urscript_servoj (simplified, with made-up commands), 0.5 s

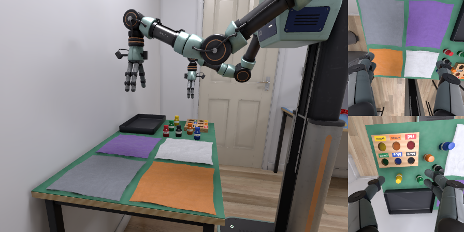R joints 6 27 107 29 -111 -82, 436 -355 224, -1 0 -100, 0 100 0, 84, tips 0 -55 146, 12 47 147, -12 47 147. L joints 45 -14 68 -11 -113 96, 613 125 315, 0 0 -100, 0 -100 0, 126, tips 0 75 145, 12 -74 147, -12 -74 147. Torso joints 861. Base. Camera 341 850 386, 16 -96 -24, -98 -17 2
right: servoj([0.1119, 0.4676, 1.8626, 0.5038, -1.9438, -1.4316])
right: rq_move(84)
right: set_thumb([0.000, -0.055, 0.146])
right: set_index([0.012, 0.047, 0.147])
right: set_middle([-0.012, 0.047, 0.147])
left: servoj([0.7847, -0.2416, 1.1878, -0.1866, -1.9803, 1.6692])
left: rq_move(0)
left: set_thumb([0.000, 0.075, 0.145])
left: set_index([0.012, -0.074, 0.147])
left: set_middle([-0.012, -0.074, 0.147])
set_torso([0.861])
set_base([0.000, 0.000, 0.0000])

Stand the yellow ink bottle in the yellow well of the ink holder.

right: servoj([0.2458, 0.4191, 1.6011, 0.4229, -1.8442, -1.5589])
right: rq_move(141)
right: set_thumb([0.000, -0.039, 0.146])
right: set_index([0.012, 0.033, 0.147])
right: set_middle([-0.012, 0.033, 0.147])
set_base([0.000, 0.000, 0.0001])
